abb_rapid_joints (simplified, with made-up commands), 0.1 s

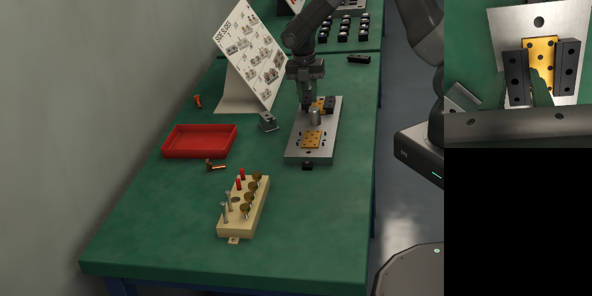R joints 50 36 98 -1 45 -102, 289 -380 67, -1 0 -100, -79 62 0, 30. Torso joints 472. Base. Camera 1015 976 830, -26 -82 -51, -91 38 -15
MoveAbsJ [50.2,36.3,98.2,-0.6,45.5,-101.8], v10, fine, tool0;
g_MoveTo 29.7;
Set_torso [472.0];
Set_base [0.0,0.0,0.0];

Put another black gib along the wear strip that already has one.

MoveAbsJ [50.3,36.4,98.4,-0.6,45.1,-101.9], v10, fine, tool0;
g_MoveTo 0.0;
